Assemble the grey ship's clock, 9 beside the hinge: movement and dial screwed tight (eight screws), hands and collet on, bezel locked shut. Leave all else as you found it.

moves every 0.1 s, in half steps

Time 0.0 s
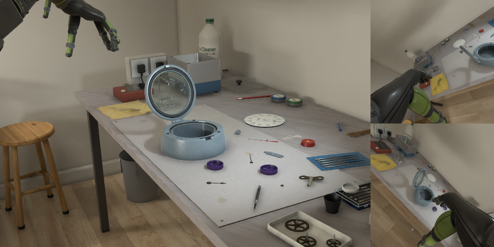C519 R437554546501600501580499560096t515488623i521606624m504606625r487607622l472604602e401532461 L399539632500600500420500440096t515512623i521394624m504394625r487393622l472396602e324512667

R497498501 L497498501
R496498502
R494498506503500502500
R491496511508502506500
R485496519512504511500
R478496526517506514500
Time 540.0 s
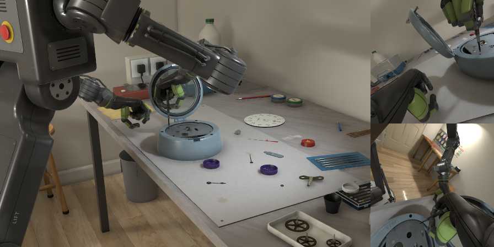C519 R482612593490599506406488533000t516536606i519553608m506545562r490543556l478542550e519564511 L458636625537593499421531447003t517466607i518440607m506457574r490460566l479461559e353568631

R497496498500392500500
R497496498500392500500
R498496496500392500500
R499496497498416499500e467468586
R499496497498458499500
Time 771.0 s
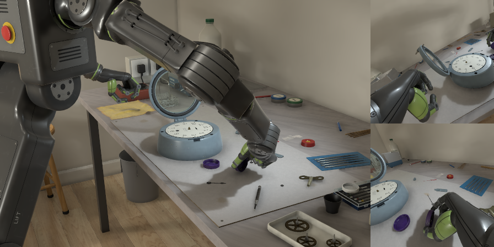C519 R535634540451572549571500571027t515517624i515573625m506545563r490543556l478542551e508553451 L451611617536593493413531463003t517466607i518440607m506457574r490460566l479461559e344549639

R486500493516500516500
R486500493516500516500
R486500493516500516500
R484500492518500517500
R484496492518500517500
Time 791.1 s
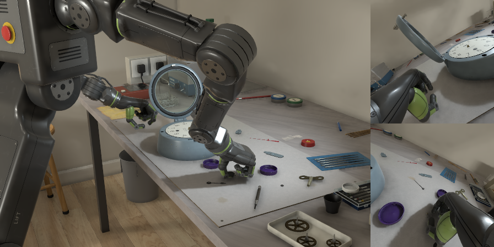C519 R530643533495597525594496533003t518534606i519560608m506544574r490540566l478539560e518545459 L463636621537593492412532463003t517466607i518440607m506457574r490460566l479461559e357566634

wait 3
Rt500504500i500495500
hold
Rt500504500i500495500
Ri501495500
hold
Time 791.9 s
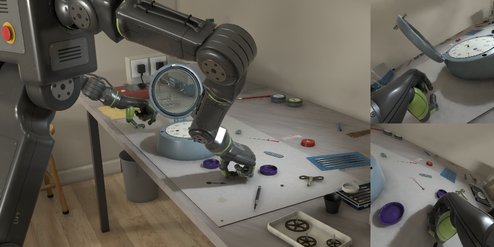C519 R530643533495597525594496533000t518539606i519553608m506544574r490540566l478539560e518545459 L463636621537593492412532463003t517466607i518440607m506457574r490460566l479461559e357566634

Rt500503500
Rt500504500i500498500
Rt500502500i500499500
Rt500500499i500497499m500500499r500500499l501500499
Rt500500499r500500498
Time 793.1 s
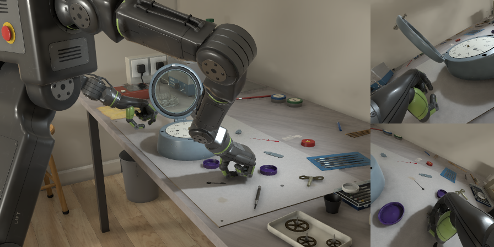C519 R530643533495597525594496533000t518539606i519551608m506544572r490541563l479539557e518545459 L463636621537593492412532463003t517466607i518440607m506457574r490460566l479461559e357566634

R497492501
R498488499
R498488499m500500499
R498490499
hold
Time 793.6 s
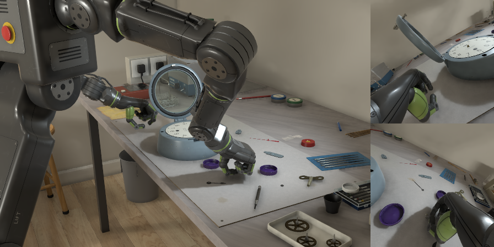C519 R530641533495597525594496533000t518539607i519551608m506544571r490541563l479539557e518543459 L463636621537593492412532463003t517466607i518440607m506457574r490460566l479461559e357566634

hold
R493498503497514498500
R487498506495528497500i500500499m500500501
R483498508494534498500t500500499i500503499m500500502r500500501l500500501
R486498507494532498500t500498500i499505500m500500502r500500502l500500502
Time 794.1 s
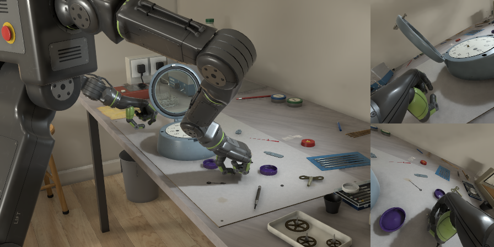C519 R528641534500598522599496517000t517539606i519552608m507544572r490541563l479539558e518548461 L463636621537593492412532463003t517466607i518440607m506457574r490460566l479461559e357566634

R491498503496520499500i499505500m500500502
Rr500500502
Rt500499500
hold
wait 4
R506502499498504499500
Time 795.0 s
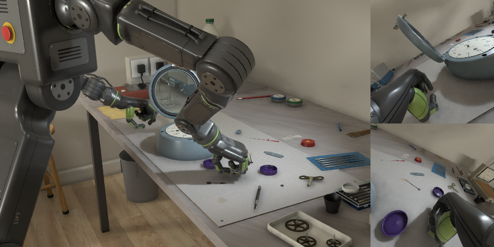C519 R527641535502598520600496508000t517537606i518557608m507544574r490541566l479539559e517551463 L463636621537593492412532463003t517466607i518440607m506457574r490460566l479461559e357566634

R509504497498508499500
R506502499
hold
hold
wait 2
R498500499
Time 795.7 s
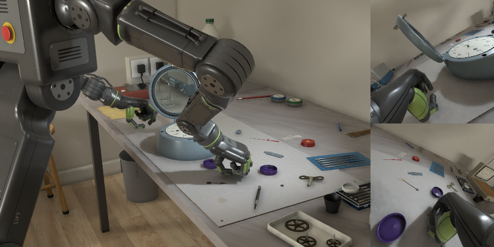C519 R529642534503598519600496505000t517537606i518557608m507544574r490541566l479539559e517552463 L463636621537593492412532463003t517466607i518440607m506457574r490460566l479461559e357566634

hold
R498500499
R498500499
R498502499
hold
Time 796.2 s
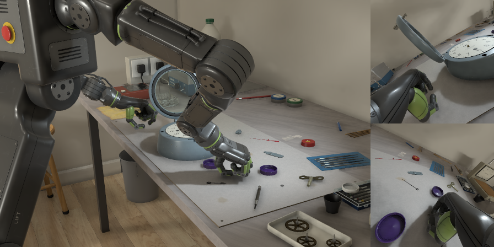C519 R529643534503598519600496505000t517537606i518557608m507544574r490541566l479539559e517553464 L463636621537593492412532463003t517466607i518440607m506457574r490460566l479461559e357566634

R497500501
R497502501
R498498499
Rt500499501
hold
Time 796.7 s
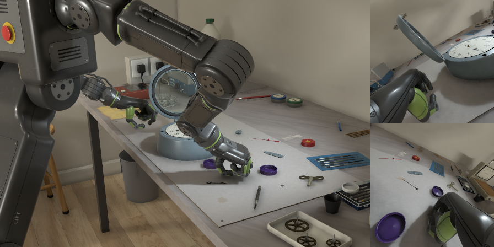C519 R529643534503598519600496505000t518537606i518557608m507544574r490541566l479539559e517553464 L463636621537593492412532463003t517466607i518440607m506457574r490460566l479461559e357566634

hold
Rt500499501
hold
hold
R497498501
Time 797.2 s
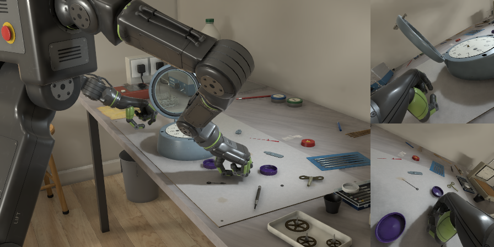C519 R529643534503598519600496505000t518537606i518557608m507544574r490541566l479539559e517553464 L463636621537593492412532463003t517466607i518440607m506457574r490460566l479461559e357566634

hold
Rt500499501
hold
hold
hold
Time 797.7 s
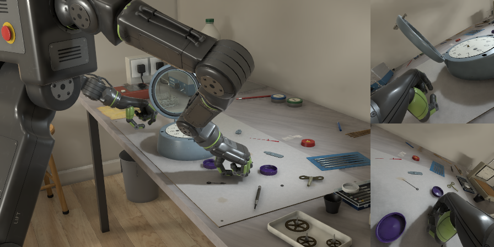C519 R529643534503598519600496505000t518537606i518557608m507544574r490541566l479539559e517553464 L463636621537593492412532463003t517466607i518440607m506457574r490460566l479461559e357566634

Rt500503500i501495500
Rt500504500
Rt500504500i501495500
Rt500503500
Rt500500499i500499499r500500499
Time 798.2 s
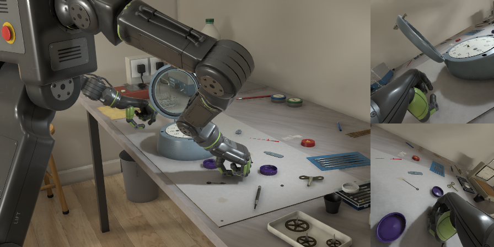C519 R529643534503598519600496505000t518540607i519553609m507544574r490541566l479539559e517553464 L463636621537593492412532463003t517466607i518440607m506457574r490460566l479461559e357566634

Rm500500499r500500498l500500499
Rt500501499i500498499m500500498
Rl500500498
Rr500500499
Rm500500499
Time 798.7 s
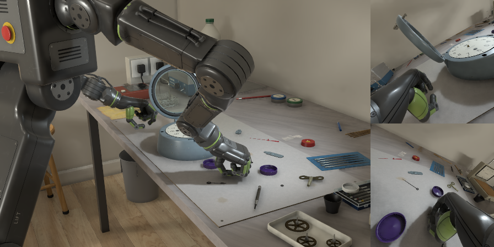C519 R529643534503598519600496505000t517540606i519553608m507544572r490541564l478540557e517553464 L463636621537593492412532463003t517466607i518440607m506457574r490460566l479461559e357566634

hold
hold
hold
hold
hold
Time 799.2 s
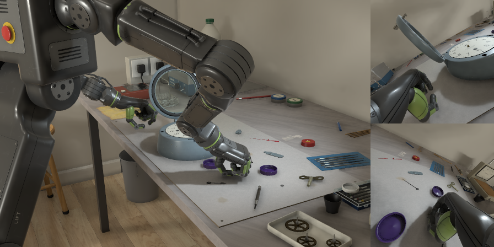C519 R529643534503598519600496505000t517540606i519552608m507544571r490541564l478539557e517553464 L463636621537593492412532463003t517466607i518440607m506457574r490460566l479461559e357566634

R498494499
R498490499
R498488499
R497490501
R499492502
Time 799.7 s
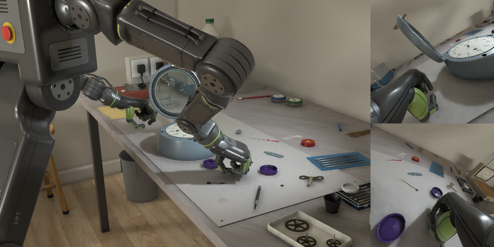C519 R529641534503598519600496505000t517540606i519552608m507544571r490541564l478539557e517552463 L463636621537593492412532463003t517466607i518440607m506457574r490460566l479461559e357566634

hold
hold
hold
hold
hold
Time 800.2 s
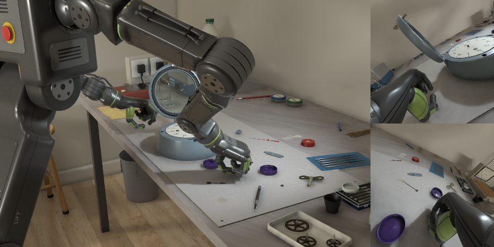C519 R529641534503598519600496505000t517540606i519552608m507544571r490541564l478539557e517552463 L463636621537593492412532463003t517466607i518440607m506457574r490460566l479461559e357566634

hold
hold
hold
Rt500502499i500497499
Rt500503499m500500498r500500498l501500499
Rl501500498
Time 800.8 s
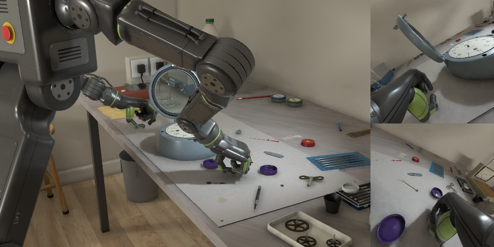C519 R529641534503598519600496505000t517540606i519552609m507544571r490541563l479539557e517552463 L463636621537593492412532463003t517466607i518440607m506457574r490460566l479461559e357566634

Ri501497498m500500498
Rr499501499
Rl500501499
R498498499m500500499
Rr500500499
